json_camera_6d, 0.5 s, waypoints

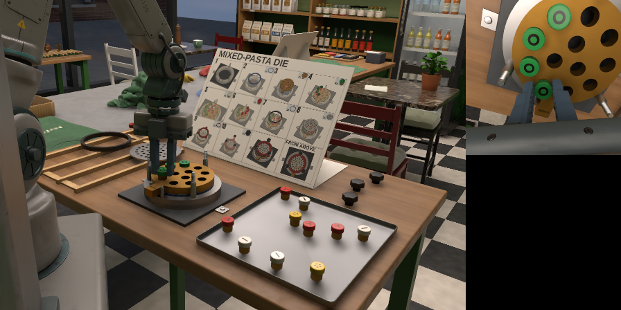R -147 29 922, -6 96 29, 98 11 -19, 22. Base. Camera 437, 3 -93 -36
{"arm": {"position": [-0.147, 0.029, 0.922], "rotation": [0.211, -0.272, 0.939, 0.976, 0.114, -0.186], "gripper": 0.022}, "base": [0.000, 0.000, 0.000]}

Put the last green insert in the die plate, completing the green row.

{"arm": {"position": [-0.147, 0.039, 0.924], "rotation": [0.215, -0.346, 0.913, 0.976, 0.110, -0.188], "gripper": 0.032}, "base": [0.000, 0.000, 0.000]}
